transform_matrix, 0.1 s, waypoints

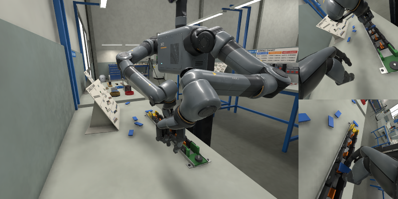R 208 118 67, -16 24 -96, -39 -91 -16, 11, tips 16 25 123, 25 61 125, 6 45 64, -14 43 57. L 385 353 120, 1 -4 -100, -16 99 -4, 12, tips 17 -26 123, 25 -66 125, 6 -44 75, -13 -40 67. Base. Camera 657 702 410, -47 -84 -27, -87 49 -3
right matrix: 0.906 -0.392 -0.162 0.208 -0.349 -0.906 0.240 0.118 -0.240 -0.161 -0.957 0.067; gripper: 0.011; thumb: 0.016 0.025 0.123; index: 0.025 0.061 0.125; middle: 0.006 0.045 0.064; ring: -0.014 0.043 0.057
left matrix: -0.988 -0.157 0.011 0.385 -0.157 0.987 -0.037 0.353 -0.005 -0.039 -0.999 0.120; gripper: 0.012; thumb: 0.017 -0.026 0.123; index: 0.025 -0.066 0.125; middle: 0.006 -0.044 0.075; ring: -0.013 -0.040 0.067
base: 0.000 0.000 0.000

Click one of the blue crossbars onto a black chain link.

right matrix: 0.903 -0.397 -0.163 0.209 -0.354 -0.904 0.239 0.119 -0.242 -0.159 -0.957 0.062; gripper: 0.000; thumb: 0.018 0.033 0.122; index: 0.024 0.054 0.122; middle: 0.006 0.044 0.065; ring: -0.013 0.043 0.057
left matrix: -0.988 -0.152 0.012 0.385 -0.152 0.988 -0.036 0.353 -0.006 -0.038 -0.999 0.120; middle: 0.006 -0.043 0.075; ring: -0.013 -0.040 0.066
